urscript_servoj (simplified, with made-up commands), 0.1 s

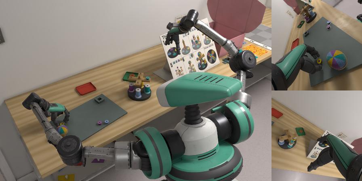R joints 152 41 -83 85 -89 99 -136, 573 -168 323, 0 0 -100, 100 0 0, 96, tips 15 -12 123, 21 106 124, 4 106 125, -13 107 122, -28 104 102. L joints 111 67 -77 55 120 -95 -79, 583 474 33, 0 0 -100, -32 95 0, 30, tips 14 -24 125, 24 -69 125, 6 -69 126, -10 -40 66, -21 -40 59. Torso joints 79. Base. Camera -442 521 960, 72 -33 -61, -42 -91 -1
right: servoj([2.6475, 0.7073, -1.4543, 1.4769, -1.5449, 1.7234, -2.3680])
right: rq_move(0)
right: set_thumb([0.015, -0.012, 0.123])
right: set_index([0.021, 0.106, 0.124])
right: set_middle([0.004, 0.106, 0.125])
right: set_ring([-0.013, 0.107, 0.122])
right: set_little([-0.028, 0.104, 0.102])
left: servoj([1.9409, 1.1727, -1.3407, 0.9669, 2.0859, -1.6507, -1.3760])
left: rq_move(176)
left: set_thumb([0.014, -0.024, 0.125])
left: set_index([0.024, -0.069, 0.125])
left: set_middle([0.006, -0.069, 0.126])
left: set_ring([-0.010, -0.040, 0.066])
left: set_little([-0.021, -0.040, 0.059])
set_torso([0.079])
set_base([0.000, 0.000, 0.0000])

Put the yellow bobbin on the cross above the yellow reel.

left: servoj([1.9303, 1.1740, -1.3402, 0.9685, 2.0877, -1.6423, -1.3813])
left: set_thumb([0.015, -0.024, 0.125])
left: set_ring([-0.010, -0.040, 0.065])
left: set_little([-0.021, -0.040, 0.060])
